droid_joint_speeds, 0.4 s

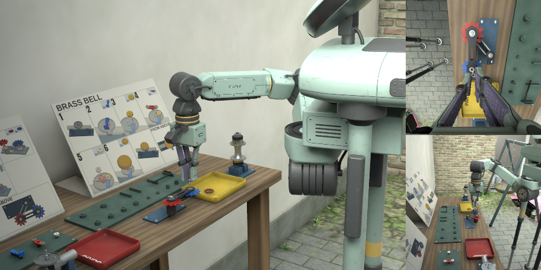R joints 77 107 -70 124 -65 96 -27, 582 -69 99, 0 0 -100, 98 -21 0, 7. Torso joints 618. Camera -90 1233 675, 41 -86 -30, -91 -42 -4

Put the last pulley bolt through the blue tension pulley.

[0.00, 0.00, -0.01, 0.03, -0.02, -0.02, 0.03, 1.00, 0.000]
